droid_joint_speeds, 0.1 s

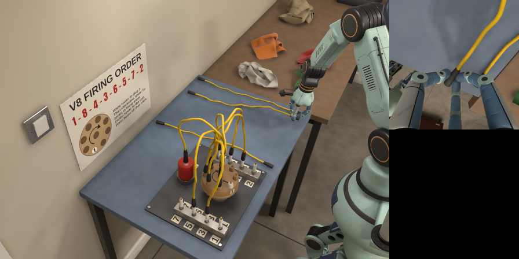R joints 42 35 113 22 28 31, 342 -294 861, 8 6 -100, -4 -100 -6, 8, tips 0 -16 145, 6 8 141, -6 8 140. Torso joints 291. Base. Camera 113 960 1904, 37 -63 -69, -86 -52 1

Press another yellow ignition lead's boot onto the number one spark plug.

[-0.40, -0.49, 0.51, 1.97, -0.94, -1.33, 1.00, 0.000, 0.000, 0.000, 0.000, 0.000, 0.000, 0.000, 0.000, 0.000, 0.000, -0.003, 0.001, 0.00]
